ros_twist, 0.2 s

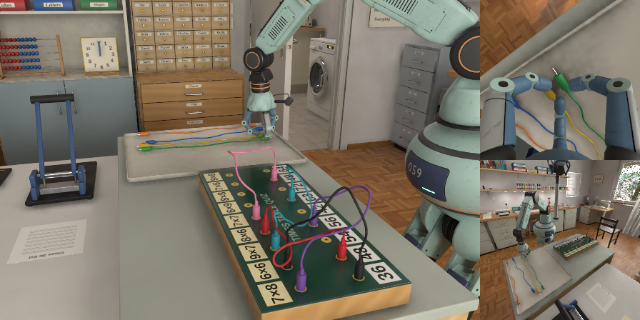R 359 -432 21, -8 -1 -100, 87 49 -8, 28, tips 0 -22 132, 19 11 132, -19 11 132. Base. Camera 768 777 436, -24 -90 -37, -96 26 0

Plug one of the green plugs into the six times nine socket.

twist: {linear: {x: -0.002, y: 0.000, z: -0.049}, angular: {x: 0.03, y: 0.02, z: 0.02}}
gripper: {position: 0.027}
thumb: {thumb_x: 0.000, thumb_y: 0.000, thumb_z: 0.000}
index: {index_x: 0.000, index_y: 0.000, index_z: 0.000}
middle: {middle_x: 0.000, middle_y: 0.000, middle_z: 0.000}
cmd_vel: {linear: {x: 0.000, y: 0.000}, angular: {z: 0.00}}
